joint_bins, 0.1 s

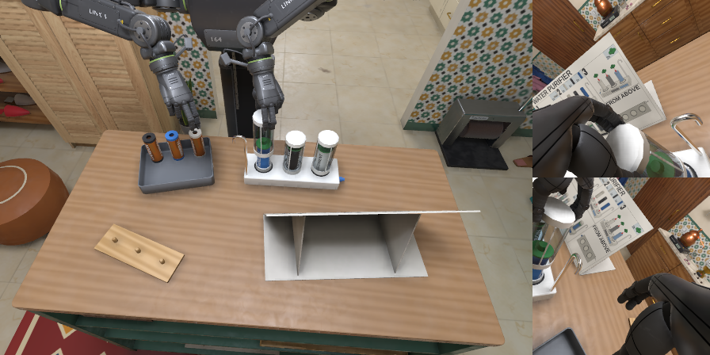R joints 116 48 -110 128 74 -54 53, 449 -85 248, 0 0 -100, 82 57 0, 70, tips 12 -3 104, 20 80 106, 5 80 105, -8 33 55, -18 33 50. L joints 138 23 -131 132 79 -69 128, 430 105 235, 0 0 -100, -91 -42 0, 49, tips 13 -7 105, 20 -68 105, 5 -69 105, -9 -36 47, -18 -35 42. Torso joints 740. Base. Camera 1016 143 775, -59 -3 -80, -7 100 2

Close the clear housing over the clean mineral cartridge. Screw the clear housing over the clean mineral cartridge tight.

128 128 128 128 128 128 128 222 128 128 128 128 128 128 128 128 128 128 128 128 128 128 128 122 125 125 128 121 128 135 109 128 128 128 128 128 128 128 128 128 128 128 128 128 128 128 128 128 128 128
